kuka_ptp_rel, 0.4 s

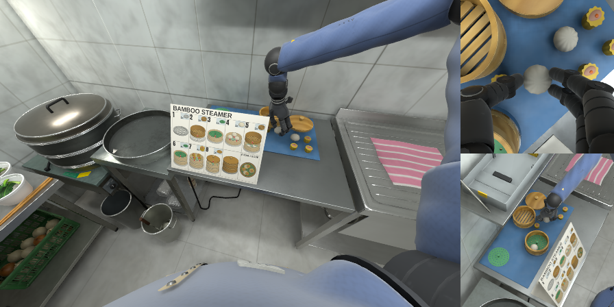R joints 118 33 -131 106 -73 6 -50, 775 -310 75, 7 -26 -96, -90 -43 5, 39, tips 0 -33 176, 15 27 178, -15 29 178. Torso joints 665. Base. Camera 135 -11 618, 66 -3 -75, -5 -100 0

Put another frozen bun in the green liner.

PTP_REL {A1 1.43, A2 -7.92, A3 2.00, A4 -0.38, A5 -1.99, A6 -1.73, A7 3.88}
GRIP(24.1)
SET_torso({t1 1.0})
